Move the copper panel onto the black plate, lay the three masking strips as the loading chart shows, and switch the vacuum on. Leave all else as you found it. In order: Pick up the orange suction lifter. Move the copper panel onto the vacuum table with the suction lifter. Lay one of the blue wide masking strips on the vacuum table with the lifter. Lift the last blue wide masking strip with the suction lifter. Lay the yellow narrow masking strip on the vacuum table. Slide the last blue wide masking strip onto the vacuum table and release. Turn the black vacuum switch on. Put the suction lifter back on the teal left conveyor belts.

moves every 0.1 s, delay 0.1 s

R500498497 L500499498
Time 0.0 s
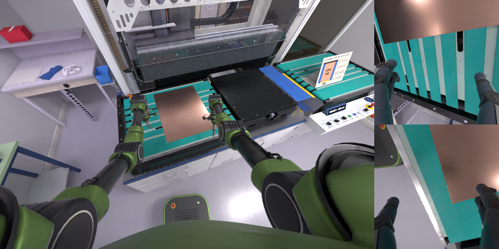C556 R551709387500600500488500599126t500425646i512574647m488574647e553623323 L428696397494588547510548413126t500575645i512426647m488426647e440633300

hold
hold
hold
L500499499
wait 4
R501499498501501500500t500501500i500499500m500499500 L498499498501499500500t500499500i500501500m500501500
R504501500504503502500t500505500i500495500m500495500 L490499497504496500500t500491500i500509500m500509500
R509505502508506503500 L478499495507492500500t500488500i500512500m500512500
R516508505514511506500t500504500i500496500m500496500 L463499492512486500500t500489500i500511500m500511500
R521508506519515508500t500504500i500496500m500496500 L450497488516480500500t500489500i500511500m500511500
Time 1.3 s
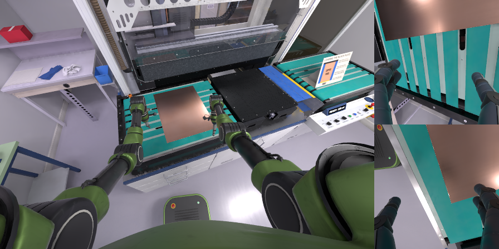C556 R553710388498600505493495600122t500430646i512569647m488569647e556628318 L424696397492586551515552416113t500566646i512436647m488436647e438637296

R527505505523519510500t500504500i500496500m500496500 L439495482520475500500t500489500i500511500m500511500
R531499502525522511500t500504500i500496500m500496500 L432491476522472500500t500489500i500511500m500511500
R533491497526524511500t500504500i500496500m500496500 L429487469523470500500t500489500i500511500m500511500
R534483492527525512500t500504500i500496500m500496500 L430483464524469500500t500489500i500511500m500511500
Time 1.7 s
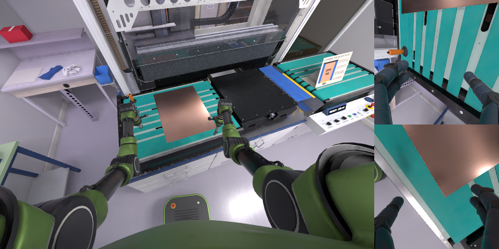C556 R561712391491595531516471594113t500434646i512564647m488564647e562642302 L404694392475573564536568436088t500553646i512448647m488448647e434646281

R534475487527525512500t500504500 L433480460524470499500t500489500i500511500m500511500
R534467482527525513500t500504500i500496500m500496500 L436478456523470499500t500498500i500502500m500502500
R533459476526525513500t500504500 L440476452523471499500t500487498i500510499m500510499
R532453472526526514500t500504500i500496500m500496500 L443474449523471499500t500499500i500501500m500501500
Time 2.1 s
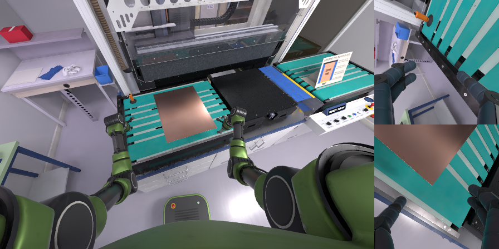C556 R573703388492580560546450573103t500439646i512560647m488560647e565653280 L381687379453556568553580472069t500544646i512457647m488457647e434653266

R530446467526526514500t500504500i500496500m500496500 L447472446523471498500t500486498i500511499m500511499
R529441464525525515500t500504500 L450471444522472498500t500501500i500501500m500501500
R527438462524524515500t500504500i500496500m500496500 L454470441522472498500t500501500
R525436460524524516500t500504500i500496500m500496500 L456469439522473498500
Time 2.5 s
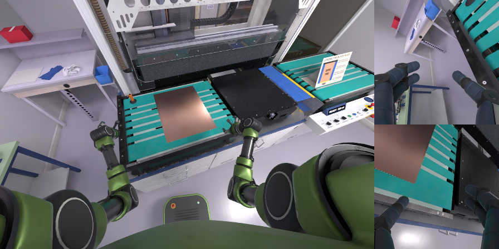C556 R583685378501559581572443540095t500444646i512556647m488556647e561658260 L363678362433540562558581511054t500535645i512464646m488464646e437656252

R524436459523523516500t500504500 L460469437523473497500
R523435459522523517500t500504500i500496500m500496500 L462468436523474497500
R522435458522522517500t500504500i500496500m500496500 L466469434524474498500
R522435458522522518500t500504500i500496500m500496500 L468468433524474498500
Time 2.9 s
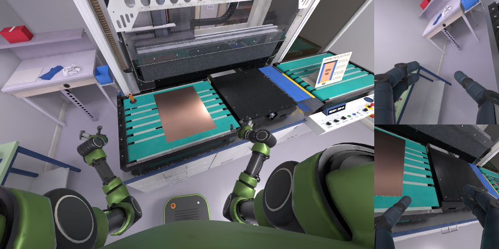C556 R591664366515539591588453506086t500448646i512552647m488552647e553658245 L350668342417529548552571547059t500539645i512463646m488463646e443658242

R523437458522521520500t500504500i500496500m500496500 L471469432525474498500
R525440459521521521500t500504500i500496500m500496500 L473469430525474498500
R526448463520519521500t500504499i500496500m500496500 L475470429526474498500
R526457469518517519500t500504497i500496499m500496499 L477471428526474498500
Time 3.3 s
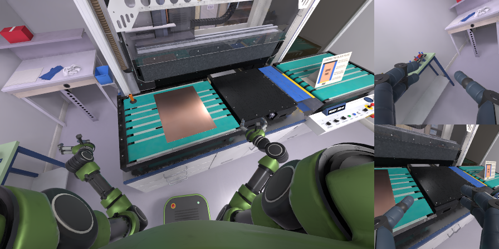C556 R599643353531522593594476475077t500453646i512547647m488547647e543656237 L340657319406521529535552578059t500539645i512463646m488463646e451658235

R523468476514513516500t500505495i500496497m500496497 L479472428527475498500
R519478483511510512500t500505494i500495496m500495496 L480474428528475499500
R512488490507506507500t500505493i500495493m500495493 L482477433527477500500
Rt500505493i500495493m500495493 L484481439524479500500
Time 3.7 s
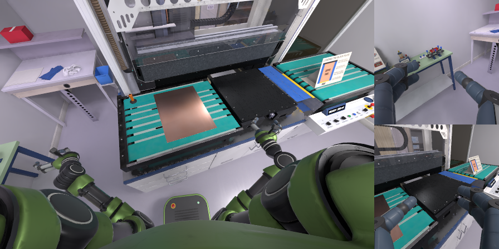C556 R606632345541515590591498459065t500459640i512541644m488541644e539655236 L332648295402518507511524596059t500539645i512463646m488463646e458657232

R503498498t500504493i500496493m500496493 L488485452519484500500
Rt500505493i500496493m500496493 L491490464515488500500
Rt500505494i500495493m500495493 L494494478509492501500
Rt500505497i500495495m500495495
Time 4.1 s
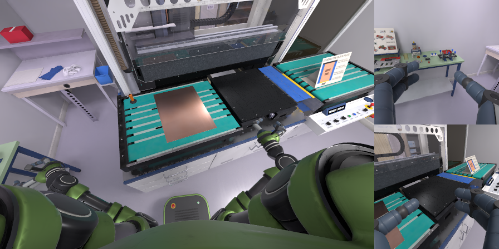C556 R607631344542513590591500458053t500465632i512535635m488535635e538655236 L328644279402518494494502600059t500539645i512463646m488463646e460657233

Rt500505499i500495497m500495497
Rt500505500i500496499m500496499
Rt500505499i500496499m500496499
Rt500506500i500495500m500495500
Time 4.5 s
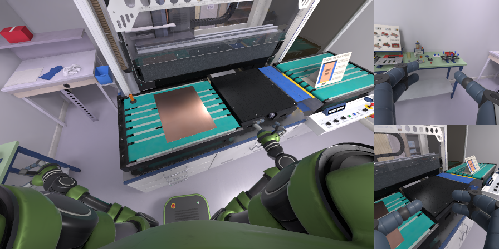C556 R607631344542513590591500458041t500471630i512530631m488530631e538655236 L328643278402517492491500600059t500539645i512463646m488463646e460657232

Rt500505500i500495500m500495500
Rt500505500i500495500m500495500
Rt500505500i500495500m500495500 L501499498
R501499498t500505500i500495500m500495500
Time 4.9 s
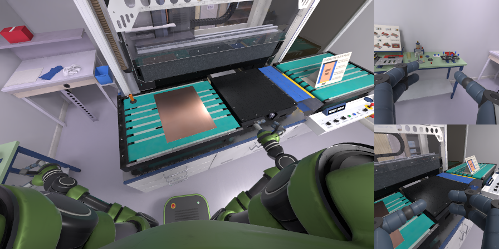C556 R607631345542513590591500458030t500477630i512524631m488524631e538655236 L328643278402517492491500600059t500539645i512463646m488463646e460657233

Rt500505500i500495500m500495500
Rt500505500i500495500m500495500
Rt500505500i500495500m500495500
Rt500505500i500495500m500495500
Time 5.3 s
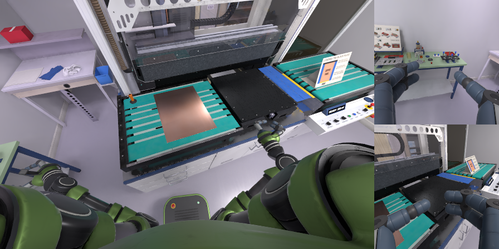C556 R608631344542513590591500458018t500483630i512519631m488519631e538655236 L328643278402517492491500600059t500539645i512463646m488463646e460657232

Rt500505500i500495500m500495500
Rt500505500i500495500m500495500
Rt500505500i500495500m500495500
Rt500505500i500495500m500495500
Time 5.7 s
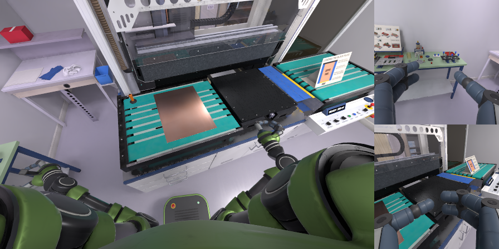C556 R608631344542513590591500458007t500489630i512513631m488513631e538655236 L328643278402517492491500600059t500539645i512463646m488463646e461657232

Rt500505500i500495500m500495500 B500500498
Ri500495500m500495500 B500502490
Ri500495500m500495500 B500504476
Rt500504498i500497499m500497499 B501507461
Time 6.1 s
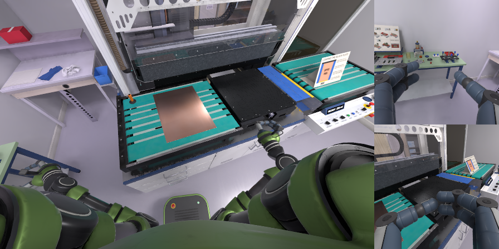C556 R607631344542513590591500458000t500494630i512507631m488507631e538655235 L328643278402517492491500600059t500539645i512463646m488463646e460657233

Rt500510493i500493495m500493495 B501509448
R499500500t500514489i500489493m500489493 B501511439
B502512433
Rt500507495i500494497m500494497 B502512430
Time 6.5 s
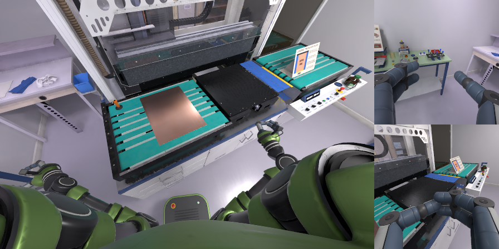C556 R607631344542513590591500458000t500499626i512504629m488504629e538655235 L328643278402517492491500600059t500539645i512463646m488463646e460657234

Rt500502499i500498499m500498499 B502512430
Rt500498501i500501501m500501501 B502511434
Rt500496502i500502501m500502501 B501510442
Rt500498501 B501508453
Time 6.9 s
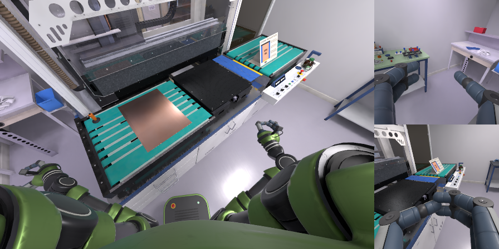C556 R608631344542513590591500458000t500497627i512504630m488504630e538655235 L328643278402517491491500600059t500539645i512463646m488463646e460657233

B501506466
B500503481
B500502491
L501499499 B500504487
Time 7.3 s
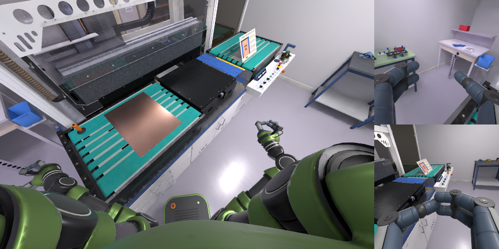C556 R608631344542513590591500458000t500496628i512505630m488505630e539655235 L328643277402517491491500600059t500539645i512463646m488463646e461657232

B501508473
B501512458
Ri500499500m500499500 B502516446
Rt500501500 B502519437
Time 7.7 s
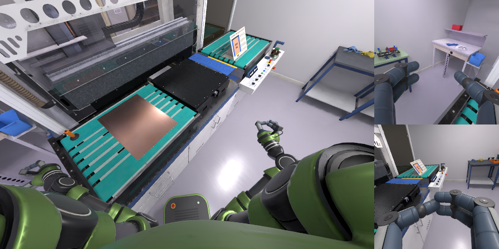C556 R607632344542513590591500458000t500496628i512505630m488505630e537655235 L327643278402517492491500600059t500539645i512463646m488463646e459657233

B502520431
B502520429
B503520431
B502518437
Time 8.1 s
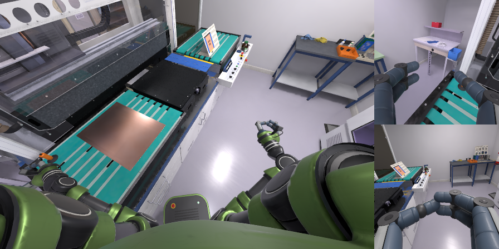C556 R608631345542513590591500458000t500497628i512505630m488505630e539655236 L328643278402517491491500600059t500539645i512463646m488463646e461657233

B502515447
B501512459
B501508472
B500503487
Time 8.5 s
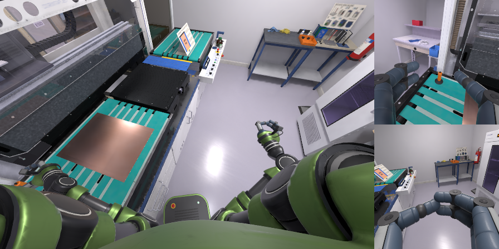C556 R608631344542513590591500458000t500497628i512505630m488505630e539655235 L328644278402517491491500600059t500539645i512463646m488463646e461657233

hold
hold
hold
hold
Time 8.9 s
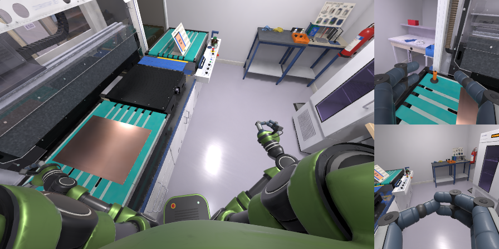C556 R607631344542513590591500458000t500497628i512505630m488505630e538655236 L328643278402517492491500600059t500539645i512463646m488463646e460657233

hold
hold
hold
hold
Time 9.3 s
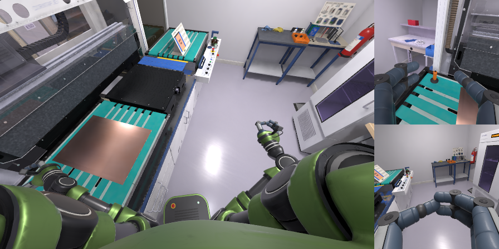C556 R608631344542513590591500458000t500497628i512505630m488505630e539655236 L328643278402517492491500600059t500539645i512463646m488463646e461657232

hold
R501501499 L501500499
R500504499e500504500 L500504499e500504500
R500509499e500510500 L500510499e500510500
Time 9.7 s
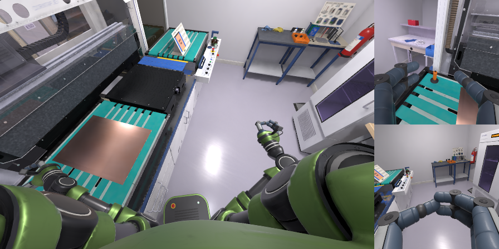C556 R607631344542513590591500458000t500497628i512505630m488505630e538655236 L328643278402517492491500600059t500539645i512463646m488463646e460657233

R500515499e500517500 L500516499e500517500
R500521499e501523500 L500521499e500522500
R501527499e500526500 L501526499e500526500
R501532499e499527499 L501531499e501527499
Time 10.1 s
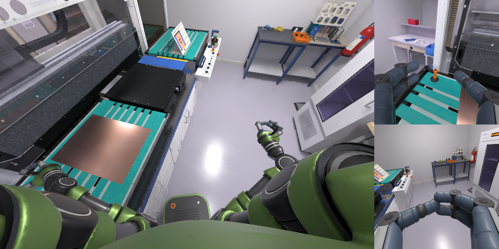C556 R607631344542513590591500458000t500497628i512505630m488505630e538656236 L328644278402517492491500600059t500539645i512463646m488463646e461658233

R501532499e499527499 L501532499e501527499
R500531499e499527499 L500531499e501527500
R500529499e499527499 L500529499e500527500
R500527499e500527500 L500527499e500527500
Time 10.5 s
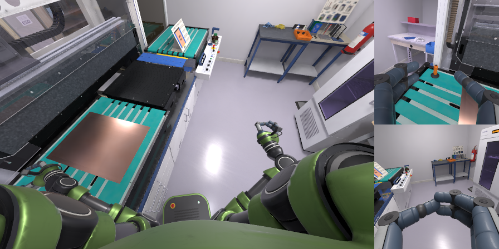C556 R608633344542513590591500458000t500497628i512505630m488505630e538656235 L328645277402517492491500600059t500539645i512463646m488463646e461658232

R500526499e500527500 L500527500e500527500
R500525499e501527500 L500526500e500527500
R501527500e500527500 L500526500e500527500
R501526500e500527500 L501525499e500527500
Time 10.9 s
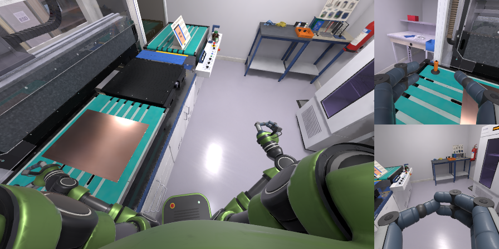C556 R607633344542513590591500458000t500497628i512505630m488505630e538656235 L328645278402517492491500600059t500539645i512463646m488463646e461658232

R501526499e501527500 L501525499e500527500
R500526499e500527500 L501526499e500527500
R500526499e500527500 L500526499e500527500
R500527499e500527500 L500527499e500527500
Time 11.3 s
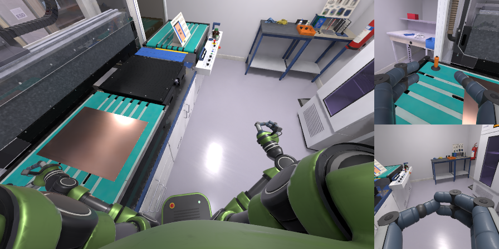C556 R608633344542513590591500458000t500497628i512505630m488505630e538656235 L328645278402517492491500600059t500539645i512463646m488463646e461658232

R500527499e500527500 L500527499e500527500
R500527499e500527500 L500527499e500527500
R500527499e500527500 L500527499e500527500
R501526499e501527500 L500526499e500527500
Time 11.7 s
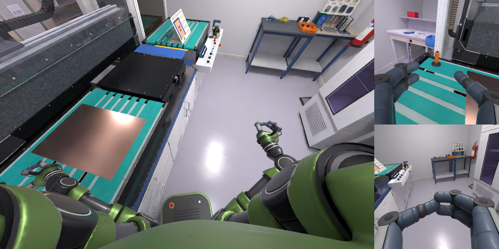C556 R607633344542513590591500458000t500497628i512505630m488505630e538656235 L328645278402517492491500600059t500539645i512463646m488463646e461658232

R501526499e501527500 L500526499e500527500
R501526499e500527500 L501526499e500527500
R500526500e500527500 L501526499e500527500
R500526500e500527500 L501526500e500527500
